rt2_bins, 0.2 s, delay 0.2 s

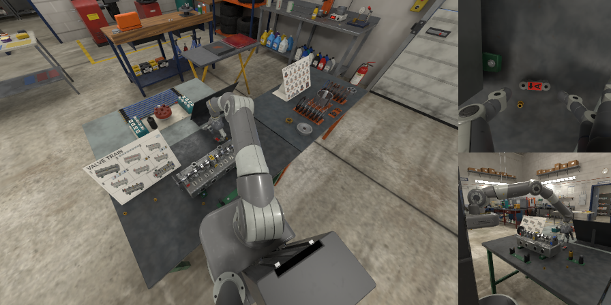R 751 -141 70, 0 0 -100, 93 36 0, 89, tips 0 -57 176, 30 125 157, 0 56 178, -30 125 157. Base. Head -26 55. Camera 5 125 958, 52 -25 -82, -44 -90 0

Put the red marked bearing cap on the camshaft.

0 128 129 119 128 128 128 105 128 128 128 128 128 128 128 128 128 128 128 128 128 128 128 128 128
